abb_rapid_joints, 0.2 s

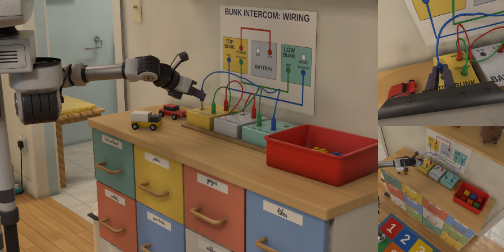R joints -101 88 85 121 138 57 -61, 730 358 106, 77 40 -50, 46 -89 1, 13. Torso joints 511. Camera 355 -1615 548, 16 95 -26, 98 -17 -2
MoveAbsJ [-100.5,88.1,84.9,120.8,138.4,57.3,-61.3], vmax, fine, tool0;
g_MoveTo 12.5;
Set_torso [511.4];

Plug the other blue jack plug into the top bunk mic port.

MoveAbsJ [-100.5,87.5,85.5,120.8,139.3,57.2,-61.4], vmax, fine, tool0;
g_MoveTo 0.1;
